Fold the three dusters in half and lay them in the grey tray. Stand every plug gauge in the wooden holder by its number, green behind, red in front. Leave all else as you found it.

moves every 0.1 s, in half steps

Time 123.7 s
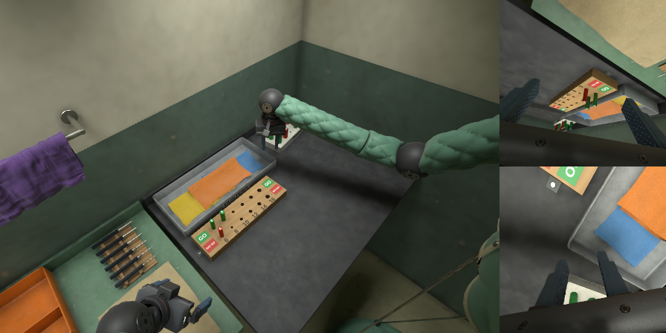C547 R518684442500600500400500502039e632653390 L459668300522582553408500538110e460560162

R555496579e522478541
R556498584e522476544
R559498587e521474543
R561500590
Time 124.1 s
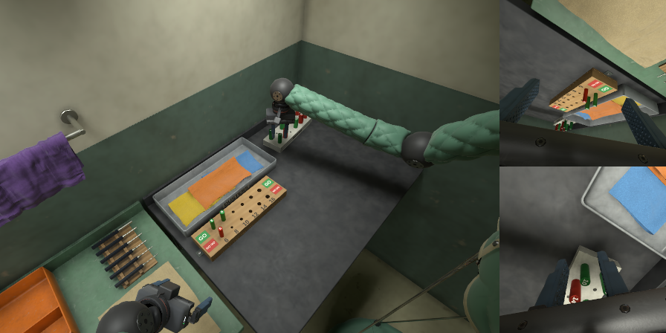C547 R531684461500600500400500502039e639649398 L459668300522582553408500538110e460560161

R565500597
R568500600
R568500600
R567502596
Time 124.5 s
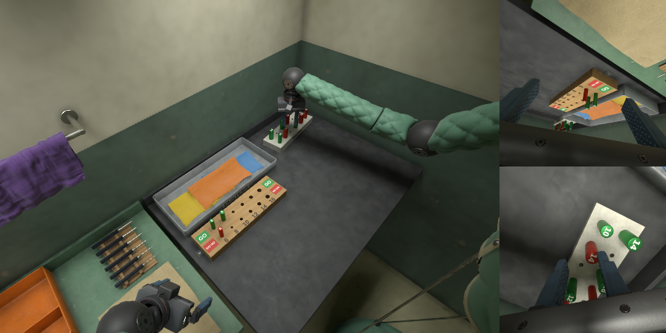C547 R544684482500600499400500502039e644644406 L459668300522582553408500538110e460560161

R565502594
R564502593
R559504587
R555506579
